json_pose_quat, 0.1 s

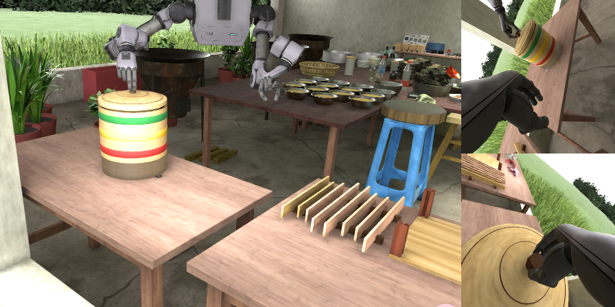R 484 -443 354, 0 2 -100, 100 0 0, 27, tips 15 25 124, 22 67 126, 5 65 125, -12 43 55, -28 40 51. L 535 130 321, 35 0 -94, 0 100 -1, 32, tips 15 -23 124, 23 -70 125, 5 -70 126, -11 -40 66, -27 -37 59. Base. Camera 2208 -431 711, -91 22 -35, 21 98 5
{"right": {"position": [0.484, -0.443, 0.354], "rotation": [0.008, -0.706, -0.708, -0.005], "gripper": 0.027, "thumb": [0.015, 0.025, 0.124], "index": [0.022, 0.067, 0.126], "middle": [0.005, 0.065, 0.125], "ring": [-0.012, 0.043, 0.055], "little": [-0.028, 0.040, 0.051]}, "left": {"position": [0.535, 0.130, 0.321], "rotation": [0.178, -0.002, 0.984, -0.002], "gripper": 0.032, "thumb": [0.015, -0.023, 0.124], "index": [0.023, -0.070, 0.125], "middle": [0.005, -0.070, 0.126], "ring": [-0.011, -0.040, 0.066], "little": [-0.027, -0.037, 0.059]}, "base": [0.000, 0.000, 0.000]}

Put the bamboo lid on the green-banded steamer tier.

{"right": {"position": [0.484, -0.443, 0.350], "rotation": [0.008, -0.706, -0.708, -0.006], "gripper": 0.012, "thumb": [0.019, 0.058, 0.112], "index": [0.020, 0.049, 0.120], "middle": [0.005, 0.049, 0.119], "little": [-0.028, 0.041, 0.051]}, "left": {"position": [0.536, 0.130, 0.321]}}
